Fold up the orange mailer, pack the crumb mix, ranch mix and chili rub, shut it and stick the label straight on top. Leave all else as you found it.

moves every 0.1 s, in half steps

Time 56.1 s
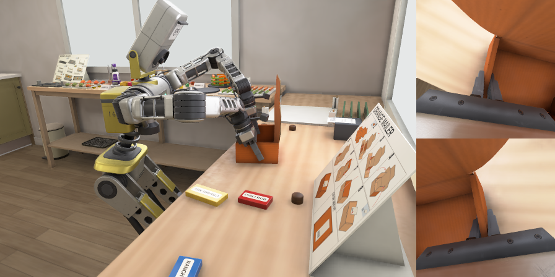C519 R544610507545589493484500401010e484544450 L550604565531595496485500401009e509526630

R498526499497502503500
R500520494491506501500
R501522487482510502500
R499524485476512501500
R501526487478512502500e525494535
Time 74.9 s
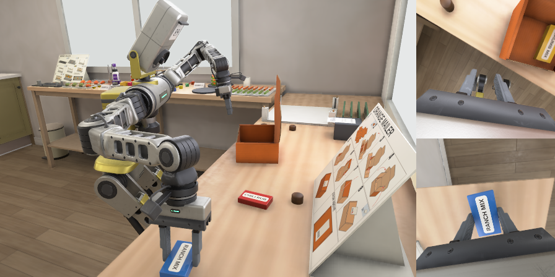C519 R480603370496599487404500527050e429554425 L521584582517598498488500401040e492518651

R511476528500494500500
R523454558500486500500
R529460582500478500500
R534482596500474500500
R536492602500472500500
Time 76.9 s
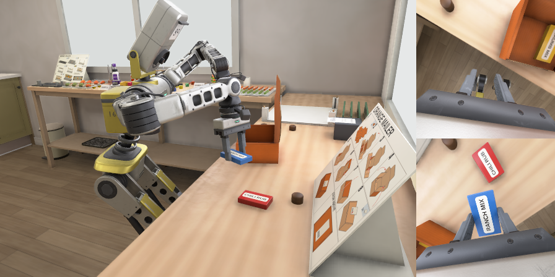C519 R516591468508599488421499439050e457544431 L521584582517598498488500401040e492517651

R536492602502472501500e577476545
R538492602501472498500e573474549
R539492600501472498500
R537494600500472500500
R536494602500472500500
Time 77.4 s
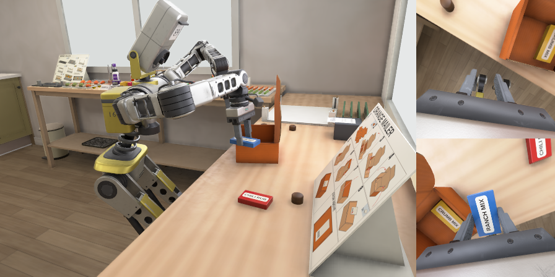C519 R528589498511599491442499418050e478538446 L521584582517598498488500401040e492518651

R536494602501472498500
R536492602503472499500
R536492602502472501500
R536494602500470500500e546490586
R537494600501472498500
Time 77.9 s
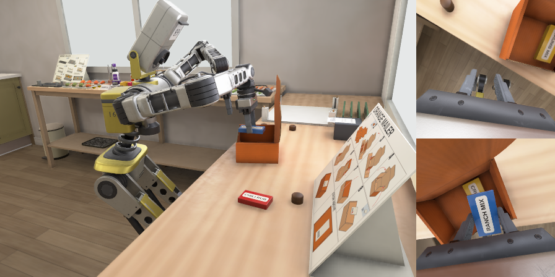C519 R538587527512599495467499406050e494536468 L521584582517598498488500401040e492518651

R534492595501474498500
R530494584501476498500
R522496555501484498500
R512498526500492500500
R503498508
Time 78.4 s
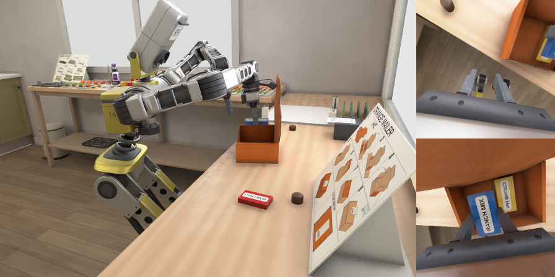C519 R545586545513599497484499401050e500536485 L521584582517598498488500401040e492518651

hold
hold
hold
R507530498
R513562499
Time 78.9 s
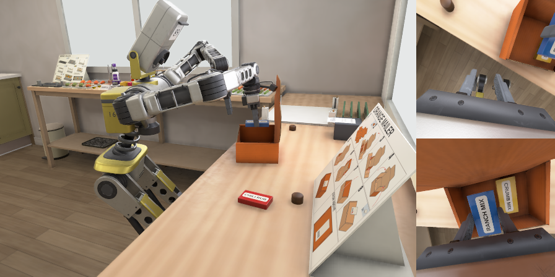C519 R545588545514599497484500401050e500537485 L521584582517598498488500401040e492518651

R513574499
R511572498
R509572499
R507568498
R504552500
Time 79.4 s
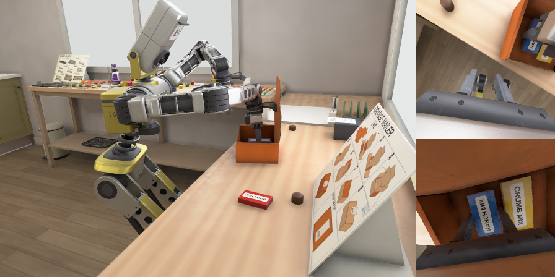C519 R548608545513599497484500401050e502548486 L521584582517598498488500401040e492518651

R505536498
R504518500
R502506501501500498506
hold
hold
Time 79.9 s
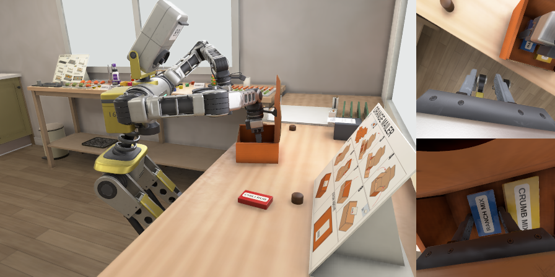C519 R549613545514599498484500401056e502550486 L521584582517598498488500401040e492518651

hold
R500498500
R500488500
R500474500
R498452499
R496438500
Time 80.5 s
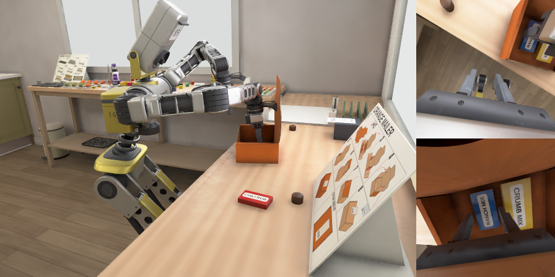C519 R549607545514599498484500401056e502547485 L521584582517598498488500401040e492518651

R496458500
R497486501
hold
hold
R491458495
R482418485
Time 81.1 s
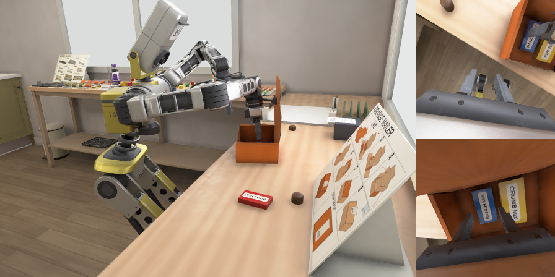C519 R547598544514599498484500401056e501543485 L521584582517598498488500401040e492518651

R477428453501504503500
R478462419500510504500
R482486397502512505500e468492415
R483500393502512505511e461498412
R483506393500510504500
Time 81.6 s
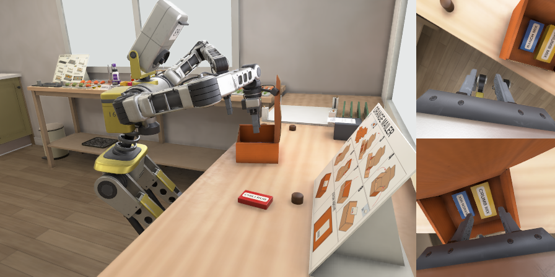C519 R542588523511599498476501403056e493538466 L521584582517598498488500401040e492518651

R482506395500510504500
R482506395500512504500
R483508393500512504500
R483508393500510504500
R483506393500512504500
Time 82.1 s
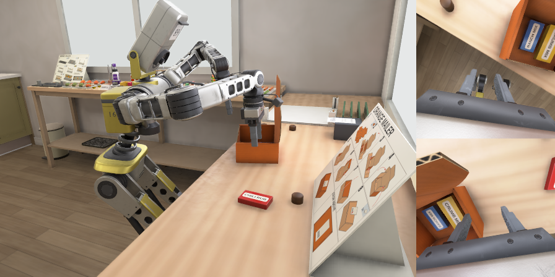C519 R537589493507600498466501406067e480541446 L521584582517598498488500401040e492518652

R482506395500512504500
R484506395500512504500e447506458
R485506394500510504500
R485504394500510504500
R483506393500512504500
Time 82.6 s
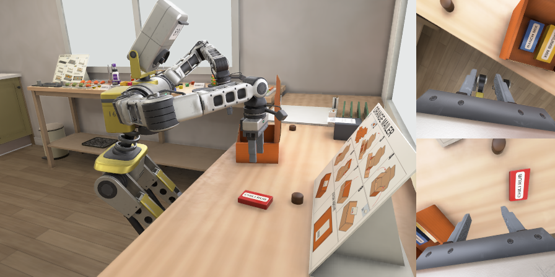C519 R532591464503600499457501410067e465544435 L521584582517598498488500401040e492517651

R483506393500512504500
R482506395500512504500
R486510403501510503500
R491532439499506502500
R497552480
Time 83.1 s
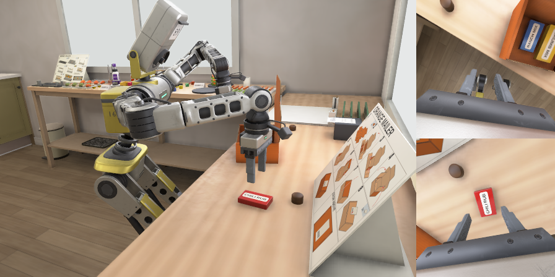C519 R528595439500600500448500414067e457548431 L521584582517598498488500401040e492517651

R500538500
hold
hold
hold
R500520504500500500497
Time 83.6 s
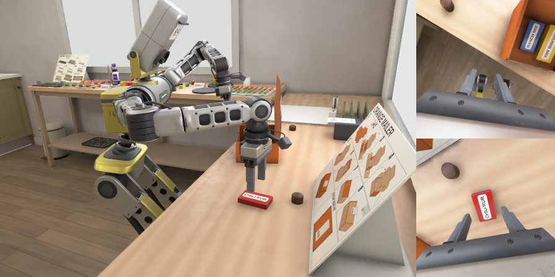C519 R528600439500600500448500415067e457549430 L521584582517598498488500401040e492517651

R502542507
R500550506e500506500
R501546503
R502538501
R500532500
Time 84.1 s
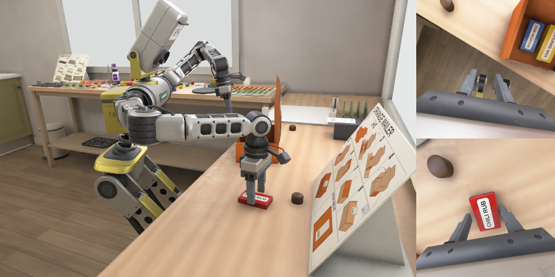C519 R528612440500600500448499415064e457552430 L521584582517598498488500401040e492518651

R500518500
hold
R500500500
R500500500500500500497
hold
